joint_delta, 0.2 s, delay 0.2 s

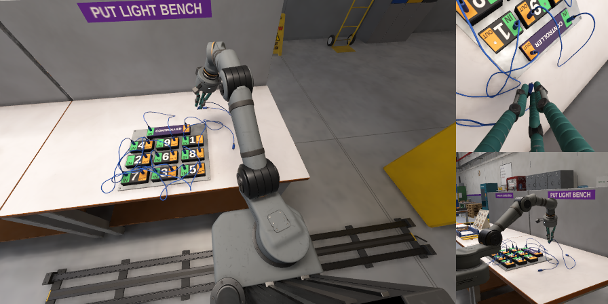R joints -15 7 47 55 -1 76 -24, 731 213 145, 18 35 -92, -10 94 34, 16. Torso joints 694. Base. Head -8 55. Camera 11 159 709, 57 -8 -82, -14 -99 0

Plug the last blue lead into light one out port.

R388451417615199534594490 B500500500 E499500
